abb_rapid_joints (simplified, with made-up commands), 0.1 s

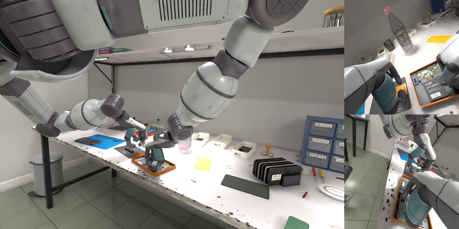R joints -29 118 6 130 -15 0 85, 431 -259 9, -6 8 -100, 45 89 4, 1, tips 24 44 133, 27 74 136, 9 56 78. L joints 67 22 -72 127 11 -98 67, 518 -107 52, 2 -2 -100, -98 21 -2, 8, tips 24 -36 133, 27 -74 135, 9 -54 92. Torso joints 429. Base. Camera -155 -630 362, 89 43 -16, 45 -89 4
T_ROB_R: MoveAbsJ [-29.4,118.1,6.3,129.6,-15.4,-0.4,85.0], v10, fine, tool0;
T_ROB_R: g_MoveTo 0.9;
T_ROB_R: Set_thumb [23.7,43.6,133.2];
T_ROB_R: Set_index [26.8,74.0,135.6];
T_ROB_R: Set_middle [8.7,55.8,78.3];
T_ROB_L: MoveAbsJ [67.3,22.4,-72.3,127.1,10.8,-98.1,67.0], v10, fine, tool0;
T_ROB_L: g_MoveTo 7.7;
T_ROB_L: Set_thumb [24.1,-36.0,132.8];
T_ROB_L: Set_index [26.7,-74.4,134.5];
T_ROB_L: Set_middle [8.8,-53.8,92.0];
Set_torso [428.6];
Set_base [0.0,0.0,0.0];

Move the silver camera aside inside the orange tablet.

T_ROB_R: MoveAbsJ [-27.7,118.8,5.2,130.0,-14.9,-0.3,85.2], v80, fine, tool0;
T_ROB_R: g_MoveTo 3.6;
T_ROB_R: Set_thumb [23.8,40.4,133.2];
T_ROB_R: Set_index [25.7,77.4,135.6];
T_ROB_R: Set_middle [8.7,55.3,80.2];
T_ROB_L: MoveAbsJ [67.4,22.3,-72.5,127.1,10.5,-98.4,66.9], v10, fine, tool0;
T_ROB_L: g_MoveTo 5.4;
T_ROB_L: Set_thumb [24.1,-38.7,133.1];
T_ROB_L: Set_index [26.4,-75.0,135.1];
T_ROB_L: Set_middle [8.8,-53.9,93.3];
Set_base [0.0,0.1,0.0];
